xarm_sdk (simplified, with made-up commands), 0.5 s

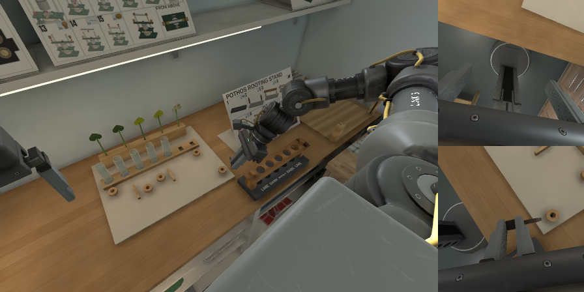R 417 -378 1069, 26 48 -84, 88 -47 0, 14. L 379 75 1349, 0 0 -100, 0 -100 0, 110. Base. Head -40 46. Camera 111 -53 1615, 53 -45 -72, -64 -77 0
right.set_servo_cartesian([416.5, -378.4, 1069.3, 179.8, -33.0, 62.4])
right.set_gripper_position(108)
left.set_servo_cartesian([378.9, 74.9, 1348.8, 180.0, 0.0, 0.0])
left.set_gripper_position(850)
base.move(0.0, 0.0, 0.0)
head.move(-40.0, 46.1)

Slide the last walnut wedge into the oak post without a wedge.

right.set_servo_cartesian([326.8, -436.1, 1037.6, 180.0, -32.9, 83.1])
right.set_gripper_position(0)
left.set_servo_cartesian([379.6, 75.5, 1348.5, 180.0, 0.0, 0.0])
